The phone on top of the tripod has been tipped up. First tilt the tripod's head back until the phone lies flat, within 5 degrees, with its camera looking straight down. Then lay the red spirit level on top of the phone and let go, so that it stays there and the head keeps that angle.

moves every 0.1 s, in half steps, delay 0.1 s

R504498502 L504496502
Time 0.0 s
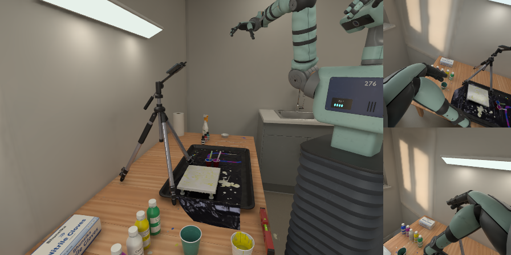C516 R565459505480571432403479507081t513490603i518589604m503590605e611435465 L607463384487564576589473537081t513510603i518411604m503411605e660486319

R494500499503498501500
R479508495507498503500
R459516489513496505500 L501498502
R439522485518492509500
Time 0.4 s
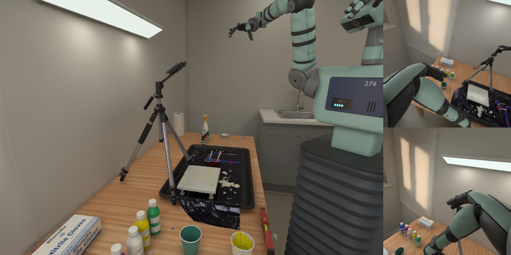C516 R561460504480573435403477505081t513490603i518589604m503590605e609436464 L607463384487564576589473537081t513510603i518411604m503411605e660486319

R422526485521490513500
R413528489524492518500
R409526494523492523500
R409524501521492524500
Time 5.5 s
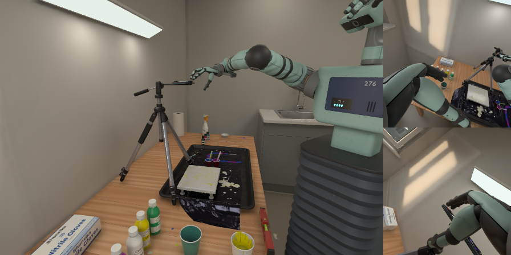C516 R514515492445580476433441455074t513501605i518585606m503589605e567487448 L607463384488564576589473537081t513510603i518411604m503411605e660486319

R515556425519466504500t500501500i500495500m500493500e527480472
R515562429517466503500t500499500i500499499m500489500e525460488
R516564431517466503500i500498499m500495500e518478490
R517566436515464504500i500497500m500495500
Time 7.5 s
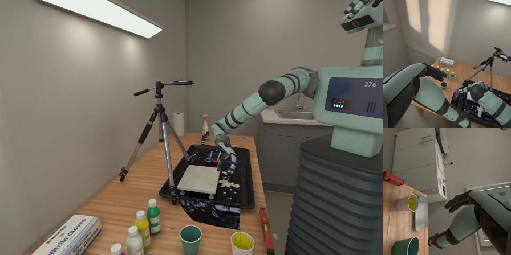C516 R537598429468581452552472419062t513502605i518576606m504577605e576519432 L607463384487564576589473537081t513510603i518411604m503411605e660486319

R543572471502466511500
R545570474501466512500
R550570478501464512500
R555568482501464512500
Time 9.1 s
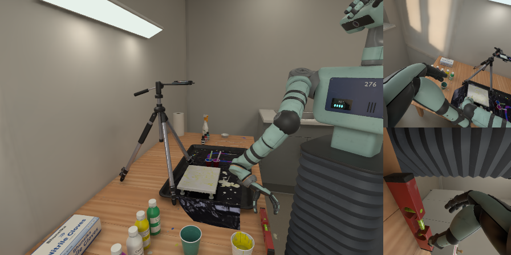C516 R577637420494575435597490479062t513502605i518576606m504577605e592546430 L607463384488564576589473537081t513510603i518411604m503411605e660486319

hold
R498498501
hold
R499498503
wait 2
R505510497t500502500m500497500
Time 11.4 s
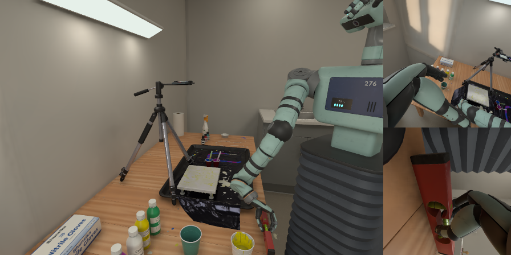C516 R578653413494575435597490479017t512523604i517551605m503552606e592557439 L607463384488564576589473537081t513510603i518411604m503411605e660486319

hold
hold
R501480502
R501462502
R498454501
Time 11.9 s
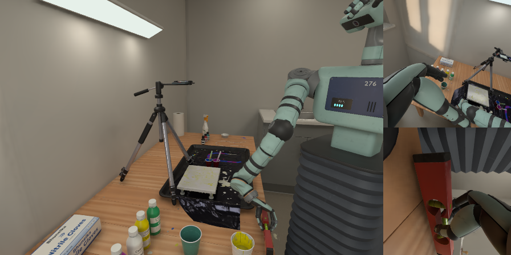C516 R578651413493575435597490479017t514523604i517552605m504552605e592556438 L607463384488564576589473537081t513510603i518411604m503411605e660486319

R496450501
R474440493506496501500t499520494i500488496
R449430486511492502500e484450477
R435418486514492503500e477440480
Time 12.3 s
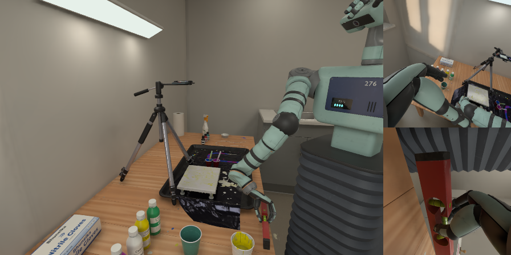C516 R573640412494577437598492480017t515523604i518552605m504551605e592548431 L607463384487564576589473537081t513510603i518411604m503411605e660486319

R430408489515496504500e472432480
R431402494513500505500e478428481
R435398500511504505500e483430485
R441396506509506506500e485430488
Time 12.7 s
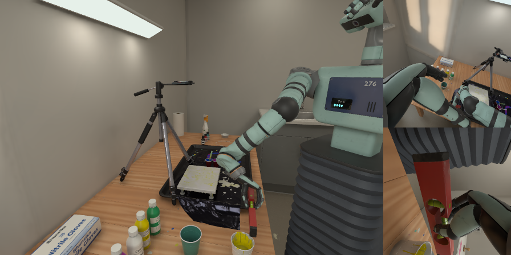C516 R558620410492583445598497481017t515522605i518552605m504551605e588533426 L607463384488564576589473537081t513510603i518411604m503411605e660486319

R443396509507510507500t498521493e481428493
R447394514504514507500e482426498
R451394521503516505500e488424501
R452392525503518505500e489422505
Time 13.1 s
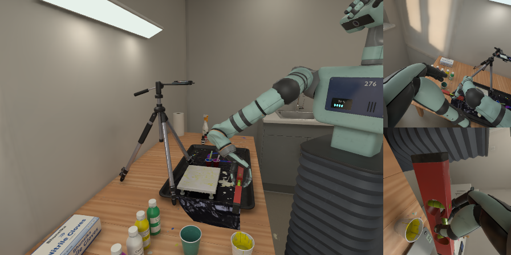C516 R546598413483585451596503473017t514522605i518551605m504552605e585516424 L607463384488564576589473537081t513510603i518411604m503411605e660486319

R454394529502520506500e490424507
R460394534500522507500e492424513
R462392537500524507500e497424514
R465396541500528507500e500434514
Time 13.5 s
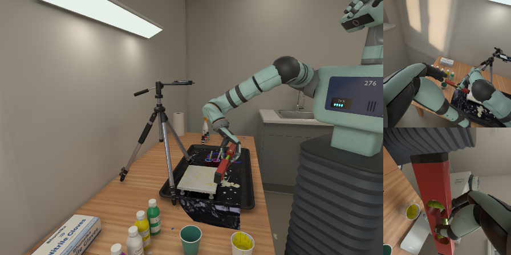C516 R535575419471585456590508457017t513522605i518551605m504552605e584499425 L607463384488564576589473537081t513510603i518411604m503411605e660485319

R467394544500528507500e504432517
R471396546498530508500
R470398549498532508500e508442519
R471398553498532508500e507432529
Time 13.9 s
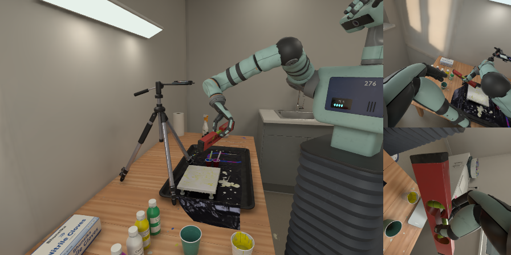C516 R527553429457583464578513438017t513523605i518552605m504552605e585484428 L607463384488564576589473537081t513510603i518411604m503411605e660486319

R475398556497534509500e511418541
R477400559497536509500e514416546
R478404563498536508500e517436537
R479406565498538508500e520450530
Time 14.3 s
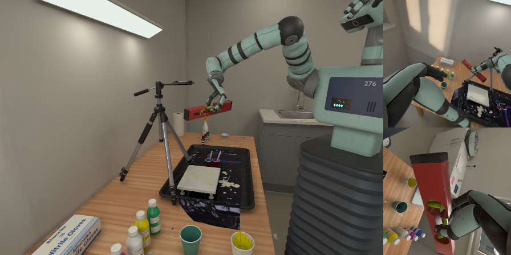C516 R521532442444579475558516420017t513523605i518552605m504552605e588466436 L607463384488564576589473537081t513510603i518411604m503411605e660486319

R478408568498538511500e519462521
R478408571498540511500e514474514
R479412572498540508500e509482510
R479418577497542509500
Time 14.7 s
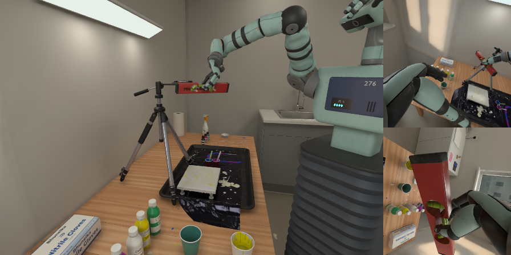C516 R515512458433574492530518406017t513523605i518552605m504552605e592457442 L607463384488564576589473537081t513510603i518411604m503411605e660486319

R478422582497542509500
R474428587496542508500
R472436591494544509500
R471448597493544507500
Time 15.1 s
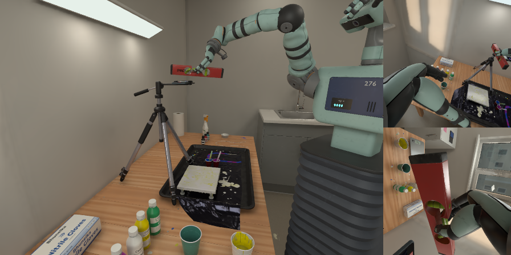C516 R509497477430571512498515401017t513523605i518552605m504552605e591455445 L607463384487564576589473537081t513510603i518411604m503411605e660486319

R470462602489542505500
R464484604483536504500
R461506603481530503500
R464524589479522502500
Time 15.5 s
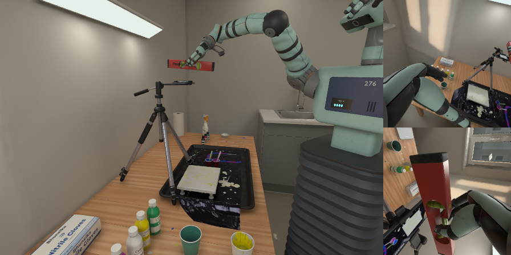C516 R501491499434571525469504405017t513523605i518552605m504552605e582457454 L607463384487564576589473537081t513510603i518411604m503411605e660486319

R469534569478514500500
R478530546483506500500
R489520527490502499500
R498508508
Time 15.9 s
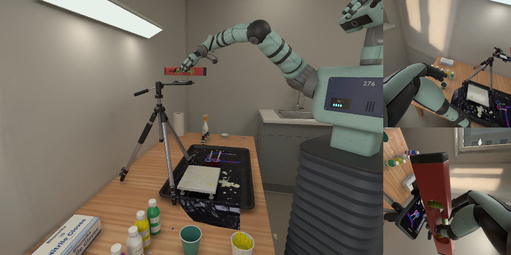C516 R494498513437575520460491409017t513522605i518551605m504552605e572461467 L606463385488564576589473537081t513510603i518411604m503411605e660486319

hold
hold
hold
hold
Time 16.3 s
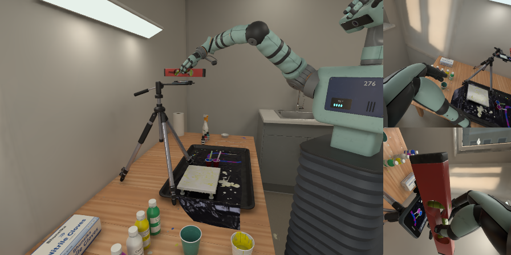C516 R494499513437575520460491409017t513522605i518551605m504552605e571462469 L607463384488564576589473537081t513510603i518411604m503411605e660486319

R504496502
R503496501500504500500
R503494493500510500500
R503494486500518500500
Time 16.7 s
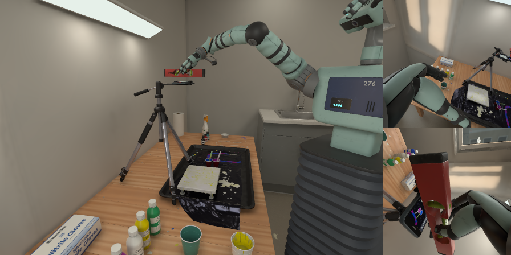C516 R494500514438575521458490410017t513522605i518551605m504552605e571463469 L606463385488564576589473537081t513510603i518411604m503411605e660486319

R502494482500526500500
R501496480502530499500
R498496479502532499500e504532445
R498496482500534500500e505534446
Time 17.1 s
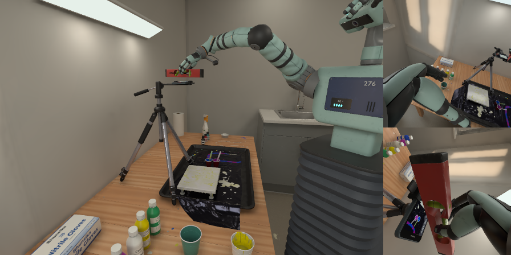C516 R493500511444576533441491420017t513522605i518551605m504552605e571467459 L607463384488564576589473537081t513510603i518411604m503411605e660486319

R498496482502534499500e506540445
R498496482501534497500
R498496482501534497500
R498496482502534499500
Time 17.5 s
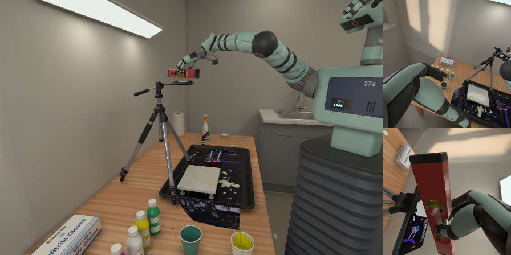C516 R492501507456577547422493438017t513522605i518551605m504552605e572475448 L607463384488564576589473537081t513510603i518411604m503411605e660486319

R499496481502534499500
R498496482500534500500
R498496482501532502500
R498502487501526502500
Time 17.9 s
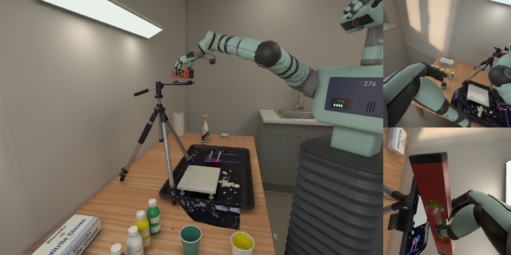C516 R491501504470577557409494460017t513522605i518551605m504552605e573485440 L607463384488564576589473537081t513510603i518411604m503411605e660486319

R500514493500516500500
R503518498e502518492
R506514501500502500500e499506498
R506506501
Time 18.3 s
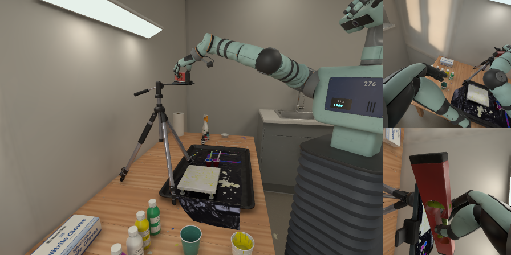C516 R491505502476576560405494470017t513523605i518551605m504552605e573491437 L607463384488564576589473537081t513510603i518411604m503411605e660486319

Rt501521493i499489496m500490496
hold
hold
hold
R503496501e489524505
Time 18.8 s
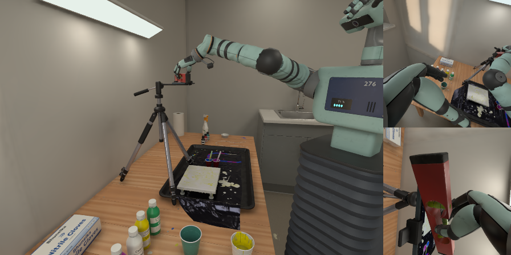C516 R491505502476576560405494470017t513523604i518551605m504552606e573491437 L607463384487564576589473537081t513510603i518411604m503411605e660486319

Re476564511
Re467588522 Le500500500
Re467594534
Re468592546
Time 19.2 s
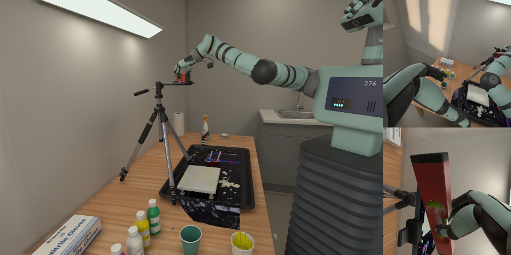C516 R491505502476576560405494470017t513522605i518551605m504552605e569502439 L607463384488564576589473537081t513510603i518411604m503411605e660486319

Re468586560
Re470584573
R502500503t500518494i499491497m500491496e473572581
Rt500508498i500496499m500496499e483544560
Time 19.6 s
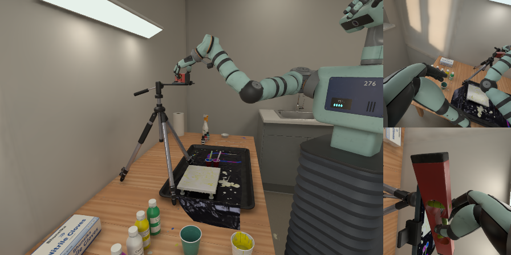C516 R491505502476576560405494470017t513522605i518551605m504552606e563521452 L607463384487564576589473537081t513510603i518411604m503411605e660486319

R504496502t500499500i500501500m500501500
R504496502500500500500
Rt500499500i500502500m500502500
Rt500498500i500502500m500502500
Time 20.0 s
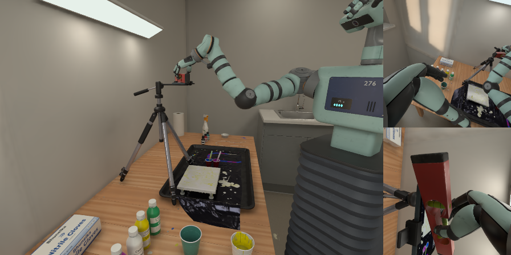C516 R491505502476576560405494470020t513521605i518553606m504553606e561527459 L607463384487564576589473537081t513510603i518411604m503411605e660486319

R504494502t500496500i500505500m500505500
R504484499t500491500i500510500m500511500
R505472497t500487500i500515500m500515500
R507460493t500484500i500517500m500516500
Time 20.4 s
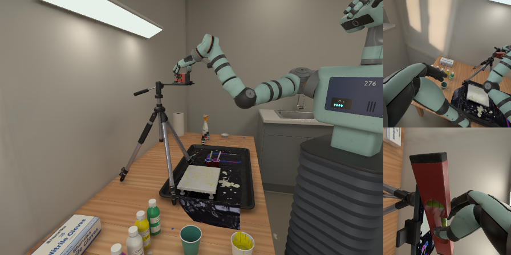C516 R491504502476576560405494470029t513517605i518558606m503559606e560526459 L607463384488564576589473537081t513510603i518411604m503411605e660486319

R511452488t500484500i500518500m500517500
R523448484t500490499m500512499
R539446483
R557450481
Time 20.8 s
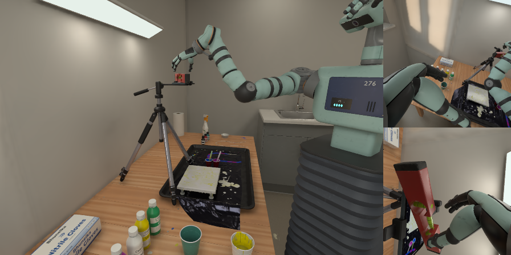C516 R493495500476576560405494470067t513499605i518579606m503579606e560519457 L607463384488564576589473537081t513510603i518411604m503411605e660486319

R570456482t500499500
R568462483
R560468486
R545478491e512484478
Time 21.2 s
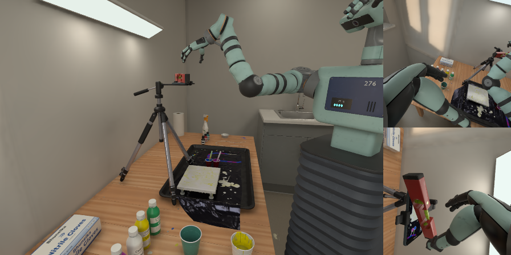C516 R506486495475576560405493469071t513497604i518581606m503581605e563513449 L607463384488564576589473537081t513510603i518411604m503411605e660486319

R530486494e504492492
R516492499e500500500
hold
hold
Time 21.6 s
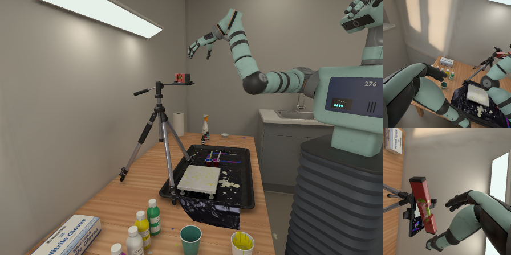C516 R513483494476576560405494470071t513497604i518581606m503581605e565510446 L607463384487564576589473537081t513510603i518411604m503411605e660485319

hold
hold
R504496499
hold
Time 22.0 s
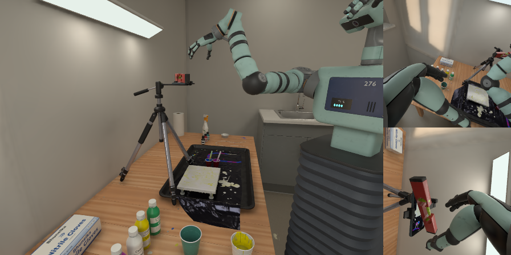C516 R513483494476576560405494470071t513497604i518581606m503581605e565510446 L607463384488564576589473537081t513510603i518411604m503411605e660486319

hold
hold
hold
hold
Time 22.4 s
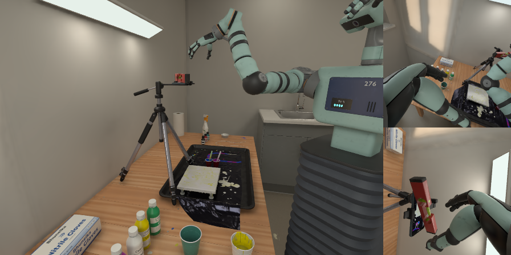C516 R513483494476576560405494470071t513497604i518581606m503581605e565510446 L607463384487564576589473537081t513510603i518411604m503411605e660486319

hold
hold
hold
hold
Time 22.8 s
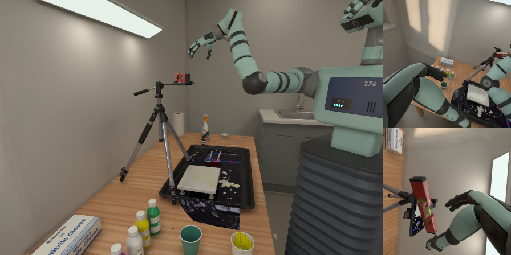C516 R513483494476576560405494470071t513497604i518581606m503581605e565510446 L607463384488564576589473537081t513510603i518411604m503411605e660486319

done
